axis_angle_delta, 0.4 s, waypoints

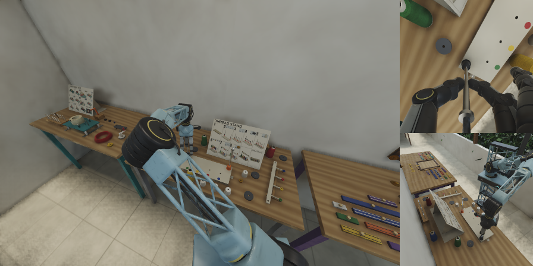R 734 327 140, -1 1 -100, -99 -11 1, 3, tips 0 -15 175, 30 95 176, 0 12 177, -30 94 176. Base. Camera 26 206 828, 77 3 -64, 3 -100 0

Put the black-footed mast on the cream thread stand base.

position: 0.0 -0.1 -0.1; rotation: -0.65 -0.26 -0.72 0.8; gripper: 0.7; thumb: 0.0 -0.2 0.0; index: 0.0 0.1 -0.1; middle: 0.0 0.2 0.0; ring: 0.0 0.0 0.0
